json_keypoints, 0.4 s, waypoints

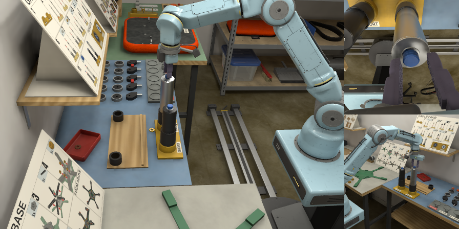R 617 -164 267, 0 1 -100, 20 -98 -1, 30. Camera 740 858 848, -11 -80 -59, -99 10 6
{"arm": {"points": [617.8, -165.1, 386.5, 612.3, -140.2, 266.7, 622.5, -188.8, 266.4]}}

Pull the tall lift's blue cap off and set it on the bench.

{"arm": {"points": [617.7, -166.6, 379.4, 612.5, -141.8, 259.5, 622.6, -190.4, 259.3]}}
